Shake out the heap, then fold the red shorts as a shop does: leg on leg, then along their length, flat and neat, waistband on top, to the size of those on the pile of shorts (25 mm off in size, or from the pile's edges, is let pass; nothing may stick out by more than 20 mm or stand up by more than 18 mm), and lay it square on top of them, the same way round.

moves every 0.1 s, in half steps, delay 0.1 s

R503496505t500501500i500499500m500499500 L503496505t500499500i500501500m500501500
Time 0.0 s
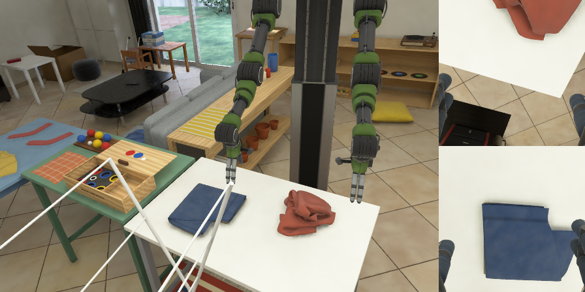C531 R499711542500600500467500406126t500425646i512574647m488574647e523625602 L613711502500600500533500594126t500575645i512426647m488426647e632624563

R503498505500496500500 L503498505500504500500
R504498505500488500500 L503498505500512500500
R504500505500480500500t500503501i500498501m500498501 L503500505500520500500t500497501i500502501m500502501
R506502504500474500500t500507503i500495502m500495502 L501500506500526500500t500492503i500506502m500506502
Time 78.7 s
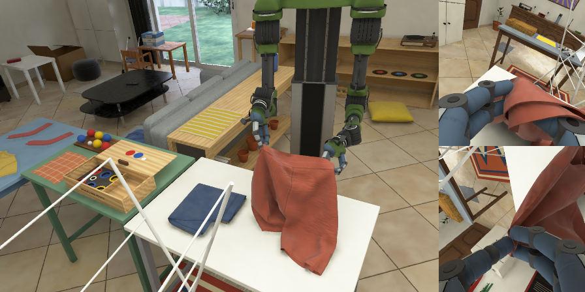C531 R525670527500569428549563561000t500494641i512507644m488507645e547689650 L595699517469526408406479526000t500505642i512493644m488494644e658691644

R483486501490500502500 L497442479478524468500
R483488501490500502500 L496442478480524467500
R483486501490498502500 L496442478480524467500
R485486500488498503500 L496442478481522465500
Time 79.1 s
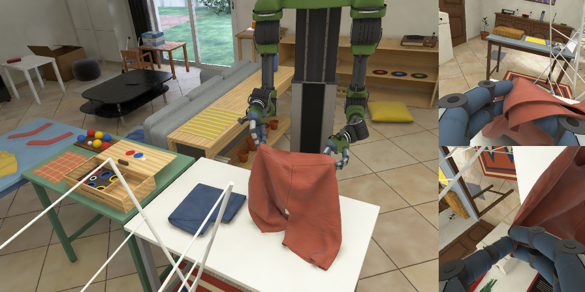C531 R522668526499565424547567557000t500494641i512507644m488507645e546689651 L594690513461521410408498539000t500505642i512493644m488494644e656692638

R485486500488500503500 L496444478481520465500
R487486501490500502500 L496446478481520465500
R487486501489500501500 L497446479483520464500
R489486501489500501500 L496446478483518464500
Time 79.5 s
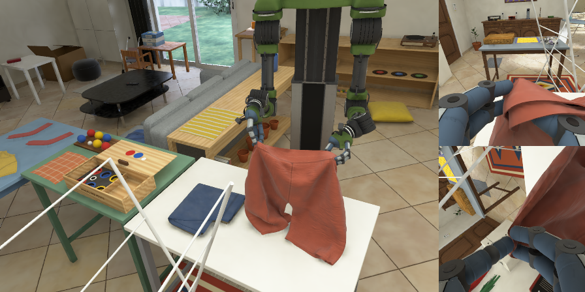C531 R520667526499561421546571554000t500494641i512507644m488507645e546690652 L593682510455520413415519548000t500505642i512493644m488494644e653692629

R489486501490500502500 L494448478485516463500
R490486502490500502500 L494450478486516465500
R492486502490500502500 L494450478486516465500
R492486502490500502500 L495450480487514467500
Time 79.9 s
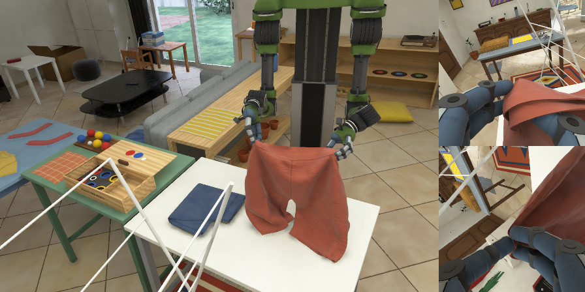C531 R518665526498557418545574550000t500494641i512507644m488506645e546690653 L592675506451522415425539553000t500505642i512493644m488494644e651690619

R494486501492500502500 L493452481488512466500
R494488501492500502500 L493454481489512468500
R496488502492500502500 L493456481490510469500
R496488502492500502500 L493458481493510470500
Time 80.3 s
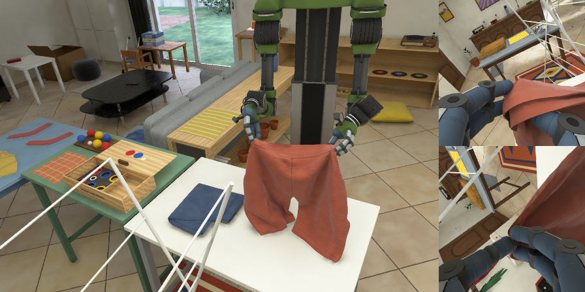C531 R517663525498553415545576547000t500494641i512507644m488506645e546690653 L591668503450525417437555555000t500505642i512493644m488494644e648688610

R496488502493498503500 L494462483494508472500
R496488502 L495464485494508474500
R498492501496500502500
L498484496
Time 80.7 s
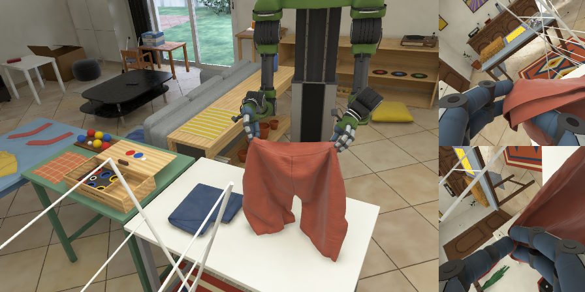C531 R516661525498550414543578545000t500494641i512507644m488506645e546690654 L590662500450529419449566555000t500505642i512493644m488494644e645685602

hold
L501496502499500498500
hold
hold
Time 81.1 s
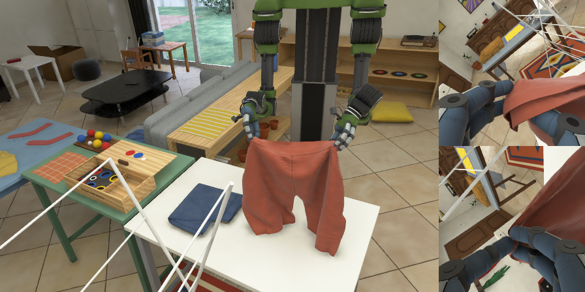C531 R517661525497550413544579544000t500494641i512507644m488506645e546690654 L590661499450530419451567555000t500505642i512493644m488494644e645685601

hold
hold
hold
R501498502
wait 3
R502494504 L502494504
R502484504e499486498 L502484504e499486498
R502468504e499470498 L502466504e499470498
